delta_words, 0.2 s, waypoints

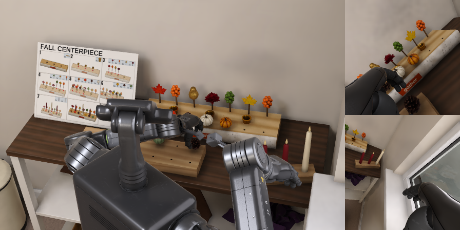R 161 987 907, 0 100 0, 72 0 69, 96, tips 15 -12 123, 21 106 124, 4 106 125, -13 107 122, -28 104 102. L -2 1348 1510, 11 97 21, -44 24 -86, 53, tips 15 -12 124, 23 -81 125, 6 -81 125, -10 -40 66, -22 -39 59. Base. Camera 1446, -4 63 77, 100 6 0

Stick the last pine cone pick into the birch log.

R right 0 tipaway 0t500500500i500500500r500500500 L right 1 down 14 away 2 tipaway 0 close 8t500495500i500505500m500505500r500500500l500500500 B500500500
